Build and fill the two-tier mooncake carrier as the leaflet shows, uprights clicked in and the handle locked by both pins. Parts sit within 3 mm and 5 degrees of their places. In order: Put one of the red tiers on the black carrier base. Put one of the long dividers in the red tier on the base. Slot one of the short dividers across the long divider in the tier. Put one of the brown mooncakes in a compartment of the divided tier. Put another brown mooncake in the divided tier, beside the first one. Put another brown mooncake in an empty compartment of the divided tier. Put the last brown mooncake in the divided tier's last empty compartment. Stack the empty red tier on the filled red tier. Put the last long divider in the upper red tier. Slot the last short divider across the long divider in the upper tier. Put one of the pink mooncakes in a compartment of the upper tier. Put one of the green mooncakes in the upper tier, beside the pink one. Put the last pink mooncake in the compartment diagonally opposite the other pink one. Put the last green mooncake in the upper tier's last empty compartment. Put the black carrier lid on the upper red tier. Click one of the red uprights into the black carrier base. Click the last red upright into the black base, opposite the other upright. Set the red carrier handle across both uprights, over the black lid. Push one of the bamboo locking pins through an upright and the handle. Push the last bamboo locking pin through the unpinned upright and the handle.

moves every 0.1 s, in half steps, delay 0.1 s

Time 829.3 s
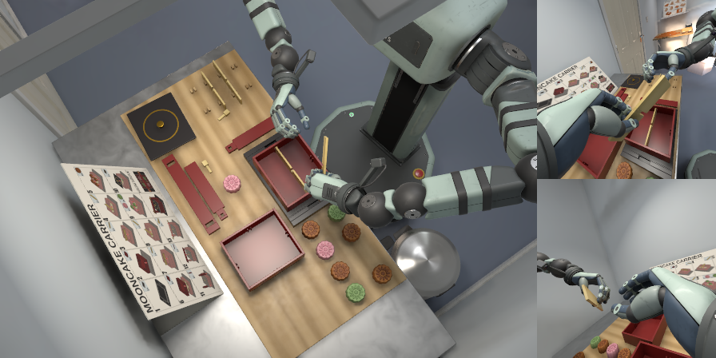C571 R517771378559520422431463438018t513524604i518555605m504555605r490556602e482761496 L529774350508586551598502481000t514466604i518453603m504454602r490444602e615714327

R467512528520486529500 L466540533474526498500
R469512528519486527500 L468540534474526498500
R471514528519486527500 L468542534474526498500
R471512528520486529500 L470542532474526498500
R472512526520488529500 L471542530474524498500
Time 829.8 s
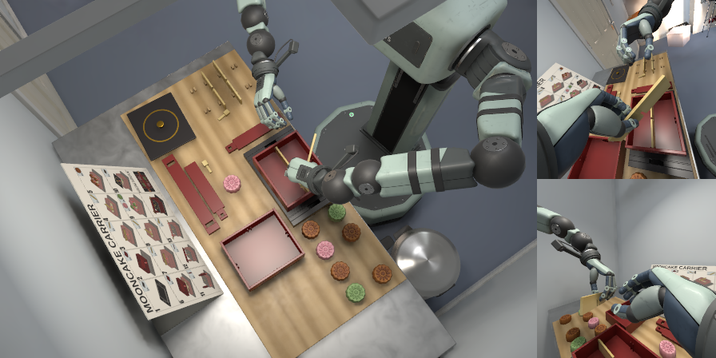C571 R508776386559549435450459424018t513524604i518555605m504555605r490556602e484750506 L519786357519595524591492458000t514466604i518453603m504454602r490444602e594710334

R474514525520488529500 L473544531474524498500
R474514525520486529500 L475546531474526496500
R474512525520486529500 L475546529474526496500
R474514525520488529500 L477550528474526498500
R476514525521488527500 L485552519476524499500
